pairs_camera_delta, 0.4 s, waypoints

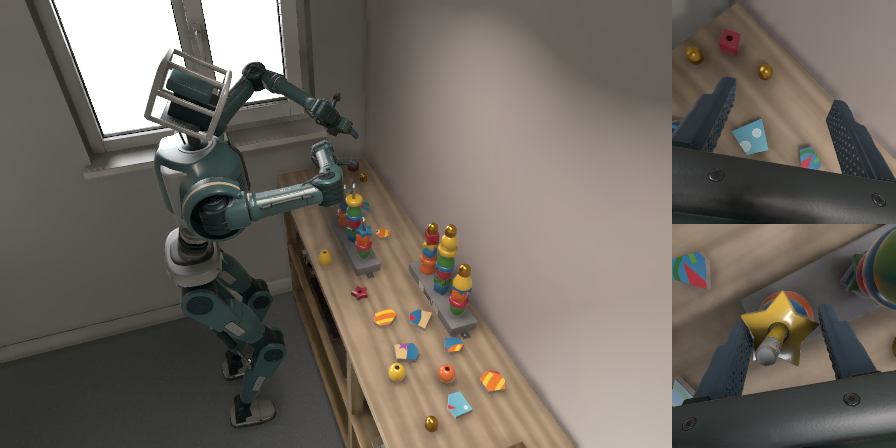R 32 -99 1722, 37 71 60, 7 63 -78, 52. L 43 -348 1809, 44 21 87, 79 36 -49, 72. Base. Camera 1166, -3 -78 -63

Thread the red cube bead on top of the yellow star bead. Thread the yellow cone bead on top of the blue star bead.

R: position x=+0 y=+2 z=+1 rotation rx=+0.0 ry=-0.2 rz=+0.1 grip=+18 | L: position x=+0 y=+0 z=+0
